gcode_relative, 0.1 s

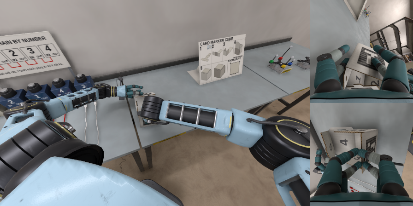R 387 228 128, 39 33 -86, -65 -56 -52, 0, tips 19 -12 130, 19 0 124, -19 10 130, -19 -6 130. L 508 370 104, 64 -73 -21, -27 -48 84, 53, tips 19 35 131, 19 -34 131, -19 -37 131, -19 35 131. Base. Head 30 50. Camera 118 41 601, 56 32 -77, 50 -87 0

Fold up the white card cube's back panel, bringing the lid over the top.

T1 G91 G1 X0.0 Y0.0 Z0.0 A0.0 B0.0 C0.0 S4.3
T2 G91 G1 X-4.4 Y-5.3 Z2.9 A2.8 B-1.7 C-1.7 S44.2
T2 M100 (thumb) 0.0 -4.3 -1.0
T2 M100 (index) 0.0 8.2 -1.5
T2 M100 (middle) 0.0 10.0 -1.5
T2 M100 (ring) 0.0 -7.3 -1.5
